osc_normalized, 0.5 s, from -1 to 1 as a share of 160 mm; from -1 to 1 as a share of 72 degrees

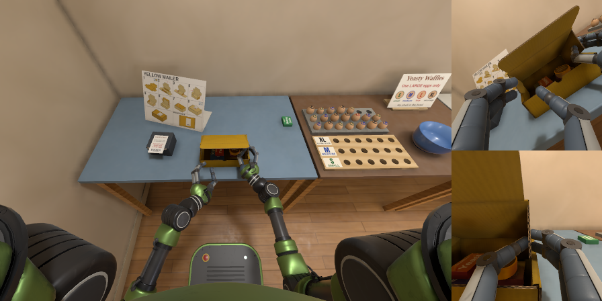R 580 -105 923, 98 6 18, 5 -100 7, 0, tips 0 -3 141, 12 12 144, -12 12 145. L 450 79 960, 99 -13 -4, -13 -77 -63, 28, tips 0 23 145, 12 -22 146, -12 -22 147. Base. Camera 102 -1 1593, 57 0 -82, 0 -100 0

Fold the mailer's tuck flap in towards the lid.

[0.000, 0.000, 0.000, 0.000, 0.000, 0.000, 1.00, 0.000, 0.000, 0.000, 0.000, 0.000, 0.000, 0.000, 0.000, 0.000, 0.091, -0.324, 0.358, 0.581, 0.127, 0.006, 0.55, 0.000, 0.000, 0.000, 0.000, 0.000, 0.000, 0.000, 0.000, 0.000, 0.000, 0.000, 0.000]
